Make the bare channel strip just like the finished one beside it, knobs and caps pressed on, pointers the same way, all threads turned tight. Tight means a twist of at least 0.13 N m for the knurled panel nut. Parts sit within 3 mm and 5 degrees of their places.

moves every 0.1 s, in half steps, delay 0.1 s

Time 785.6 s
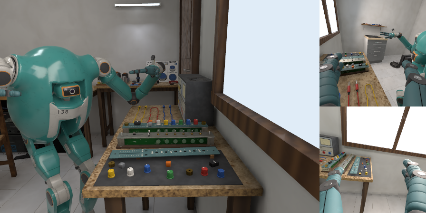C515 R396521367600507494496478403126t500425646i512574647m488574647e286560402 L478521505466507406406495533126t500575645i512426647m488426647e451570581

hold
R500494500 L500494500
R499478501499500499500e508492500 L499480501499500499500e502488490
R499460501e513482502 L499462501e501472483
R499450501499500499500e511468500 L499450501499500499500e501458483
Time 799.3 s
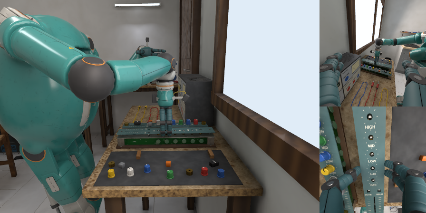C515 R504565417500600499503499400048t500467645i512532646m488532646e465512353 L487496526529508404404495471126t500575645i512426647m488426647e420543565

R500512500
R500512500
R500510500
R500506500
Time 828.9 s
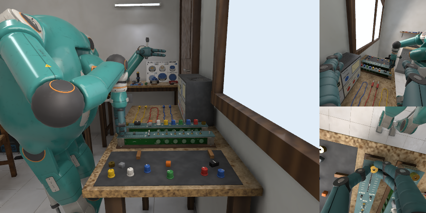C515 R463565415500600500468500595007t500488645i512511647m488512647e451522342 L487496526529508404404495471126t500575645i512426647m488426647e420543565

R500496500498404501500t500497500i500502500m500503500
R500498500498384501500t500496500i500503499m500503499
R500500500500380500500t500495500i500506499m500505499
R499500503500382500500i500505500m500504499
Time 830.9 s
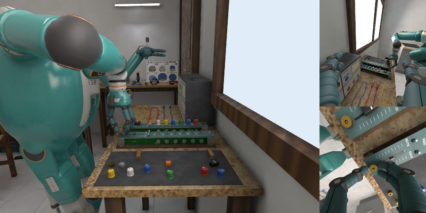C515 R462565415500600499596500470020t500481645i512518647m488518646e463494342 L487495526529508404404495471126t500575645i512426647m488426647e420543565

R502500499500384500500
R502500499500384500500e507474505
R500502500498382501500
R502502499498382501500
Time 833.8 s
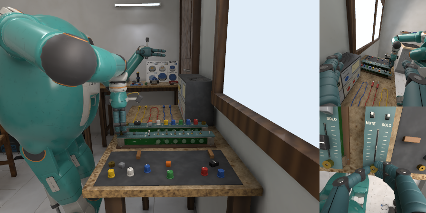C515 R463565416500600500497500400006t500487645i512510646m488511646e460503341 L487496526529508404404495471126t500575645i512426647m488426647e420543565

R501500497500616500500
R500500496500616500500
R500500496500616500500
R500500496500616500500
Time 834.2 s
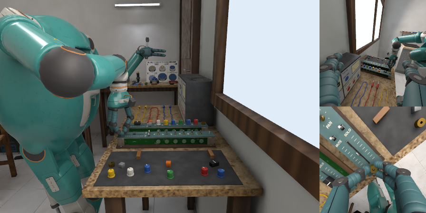C515 R463565416500600500422500438006t500487645i512510646m488511646e457510341 L487495526529508404404495471126t500575645i512426647m488426647e420543565

R498500496500616500500e487524500
R498500496500616500500
R498500496500618500500
R498500496500616500500
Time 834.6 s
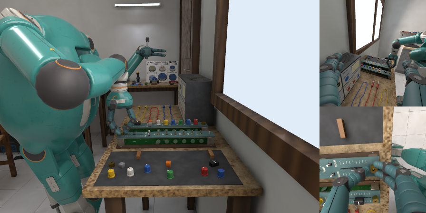C515 R463565416500600500402500520006t500487645i512510646m488511646e454516341 L487495526529507404404495471126t500575645i512426647m488426647e420543565

R496500497500616500500
R496502497500616500500
R496502497500608500500t500510496i500496499m500493497
R496500497500568500500
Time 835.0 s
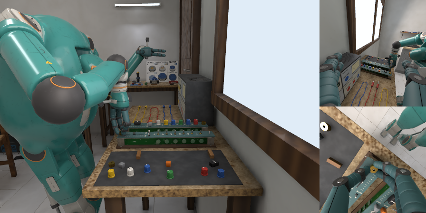C515 R463565415500600500443500582006t500487645i512510646m488511646e451522343 L487496526529507404404495471126t500575645i512426647m488426647e420543565

hold
R497502499500504500500
hold
Rt500508497
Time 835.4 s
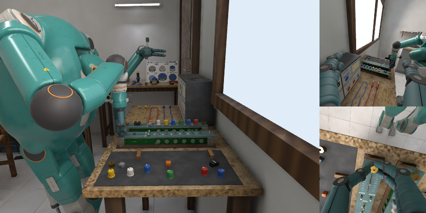C515 R463565415500600500471500596006t500488645i512511646m488512646e449525343 L487496526529508404404495471126t500575645i512426647m488426647e420543565

R497500499498494501500t500504499i500498499m500497499
R497498499498486501500t500499500i500501500m500501500e510488497
R500496500500454500500t500498500i500502500m500502500e523456488
R500496500500414500500t500497500i500503500m500503500e528442485
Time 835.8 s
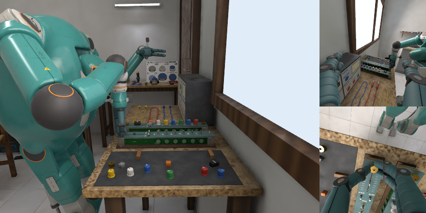C515 R463565415500600500463500593008t500487645i512512646m488513647e452521342 L487496526529508404404495471126t500575645i512426647m488426647e420543565

R500496500500390500500t500496500i500504500m500504500
R501498502498384501500
R501498502498382501500i500503500m500502500
R501500502500384500500
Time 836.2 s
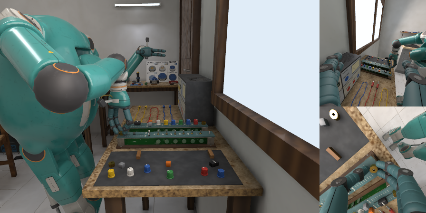C515 R463564415500600499407500538016t500483645i512516646m488517647e456512341 L487495526529508404404495471126t500575645i512426647m488426647e420543565

R499500503500384500500t500499500i500502500
R499500503500384500500t500499500
R501500502500384500500t500499500e513466500
R499500503498382501500
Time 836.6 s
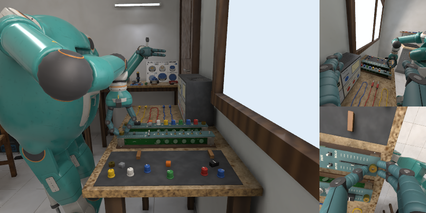C515 R463565416500600500412500453019t500482645i512518646m488517647e458506341 L487495526529508404404495471126t500575645i512426647m488426647e420543565

R498498501498382501500
R498500501500384500500e503488501
R498500501500384500500
R498500501500384500500
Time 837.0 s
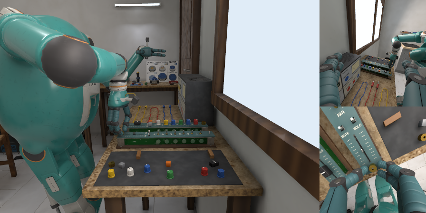C515 R463565416500600500479500402019t500481645i512518646m488518647e460502341 L487495526529508404404495471126t500575645i512426647m488426647e420543565

R500500500498384501500
R499500498498384501500
R500500500500384500500
R497500499500384500500
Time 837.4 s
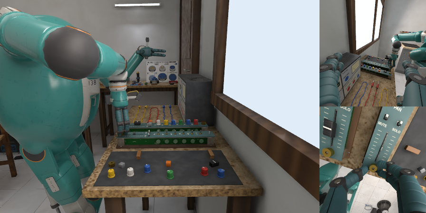C515 R463565416500600500561500421019t500481645i512518646m488518647e462497341 L487496526529508404404495471126t500575645i512426647m488426647e420543565

R499500498500384500500
R501498497498384501500e508470502
R500500500498382501500
R500500500500382500500
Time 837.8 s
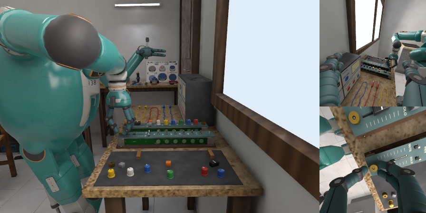C515 R462564415500600500600500496019t500481645i512518646m488518647e463491342 L487495526529508404404495471126t500575645i512426647m488426647e420543565

R501500497500384500500
R502500499500384500500
R502504499499384498500e510470510
R502504499499384498500
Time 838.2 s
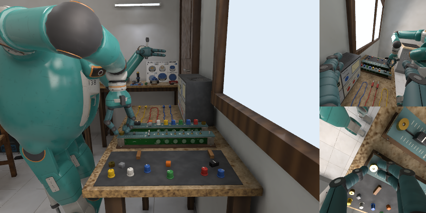C515 R462565415500600500567500574019t500481645i512518646m488518647e465486343 L487496526529508404404495471126t500575645i512426647m488426647e420543565

R502502499498418501500
R500500500498466501500
R500500500500492500500
hold
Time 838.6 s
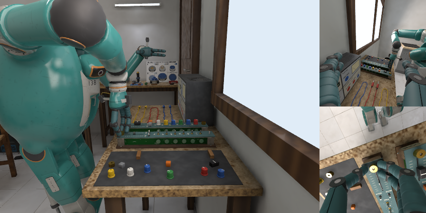C515 R463565415500600500525500597019t500481645i512518646m488518647e465484343 L487496526529508404404495471126t500575645i512426647m488426647e420543565

hold
Rt500502500i500499500m500498500
R498500501500504500500t500505500i500495500m500495500
R498500501500510500500m500495500
